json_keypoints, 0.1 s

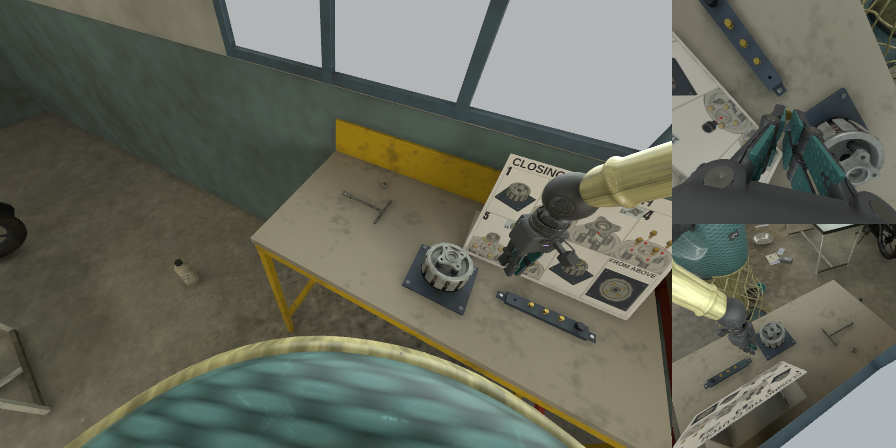R 554 -353 127, 0 -1 -100, -26 97 -1, 9. Base. Camera 126 11 726, 63 10 -77, 15 -99 0
{"arm": {"points": [554.0, -352.5, 247.2, 558.1, -367.4, 127.3, 550.7, -339.3, 127.1]}, "base": [0.0, 0.0, 0.000]}

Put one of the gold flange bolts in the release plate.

{"arm": {"points": [570.4, -305.4, 266.8, 575.5, -318.5, 146.9, 566.2, -293.8, 146.7]}, "base": [0.1, 0.0, 0.000]}
